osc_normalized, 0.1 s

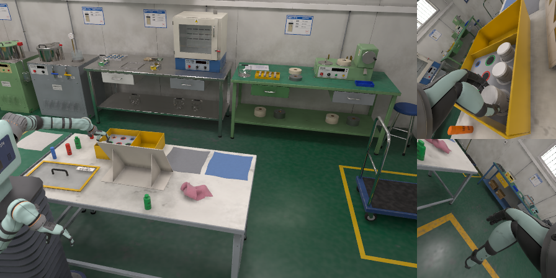R 408 -269 236, 0 0 -100, 100 0 0, 81, tips 13 -10 103, 18 89 104, 3 90 105. L 248 722 101, 0 0 -100, -77 -64 1, 38, tips 13 -13 104, 18 -65 105, 3 -64 105. Base. Camera 1021 -1142 1232, -2 86 -50, 100 3 1

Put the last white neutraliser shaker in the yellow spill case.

[0.000, 0.000, 0.000, 0.000, 0.000, 0.000, -1.00, 0.000, 0.000, 0.000, 0.000, 0.000, 0.000, 0.000, 0.000, 0.000, 0.001, 0.002, -0.013, 0.000, 0.000, 0.000, 0.42, 0.000, 0.000, 0.000, 0.000, 0.000, 0.000, 0.000, 0.000, 0.000, 0.000, 0.000, 0.000]
